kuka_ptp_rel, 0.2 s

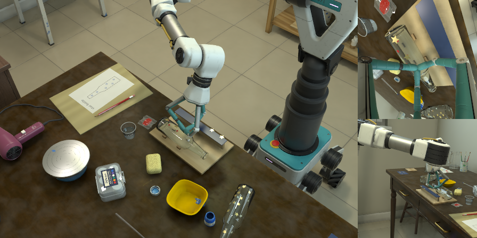R joints 85 51 -85 115 -121 79 127, 569 -154 42, 41 -1 -91, -44 88 -20, 0, tips 0 -6 166, 5 3 167, -5 2 166. Torso joints 262. Camera 1181 463 1087, -47 -48 -74, -70 72 -3

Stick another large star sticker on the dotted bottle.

PTP_REL {A1 0.10, A2 0.06, A3 0.10, A4 0.27, A5 0.09, A6 0.20, A7 0.13}
GRIP(19.2)
SET_thumb({thumb_x 0.0, thumb_y -9.9, thumb_z 1.5})
SET_index({index_x 10.2, index_y 5.5, index_z 2.0})
SET_middle({middle_x -9.3, middle_y 6.1, middle_z 2.0})
